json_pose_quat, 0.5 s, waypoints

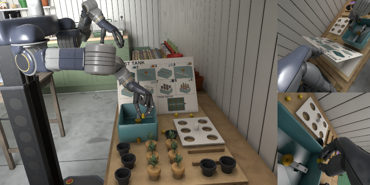R 461 -150 128, -4 -42 -91, 99 -11 0, 8, tips 15 35 124, 24 58 125, 6 59 125, -10 43 56, -22 42 51. L 300 227 361, 0 0 -100, -92 40 0, 96, tips 15 12 123, 21 -106 124, 4 -106 125, -13 -107 122, -28 -104 102. Base. Camera 477 -1002 560, -3 93 -37, 100 1 -6
{"right": {"position": [0.461, -0.150, 0.128], "rotation": [0.145, 0.728, 0.650, -0.160], "gripper": 0.008, "thumb": [0.015, 0.035, 0.124], "index": [0.024, 0.058, 0.125], "middle": [0.006, 0.059, 0.125], "ring": [-0.010, 0.043, 0.056], "little": [-0.022, 0.042, 0.051]}, "left": {"position": [0.300, 0.227, 0.361], "rotation": [0.002, 0.550, -0.835, 0.001], "gripper": 0.096, "thumb": [0.015, 0.012, 0.123], "index": [0.021, -0.106, 0.124], "middle": [0.004, -0.106, 0.125], "ring": [-0.013, -0.107, 0.122], "little": [-0.028, -0.104, 0.102]}, "base": [0.000, 0.000, 0.000]}

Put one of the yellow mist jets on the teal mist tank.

{"right": {"position": [0.435, -0.166, 0.092], "rotation": [0.158, 0.663, 0.717, -0.146], "gripper": 0.000, "thumb": [0.016, 0.044, 0.121], "index": [0.023, 0.052, 0.123], "middle": [0.006, 0.055, 0.123], "little": [-0.021, 0.042, 0.051]}, "left": {"position": [0.300, 0.226, 0.361]}}
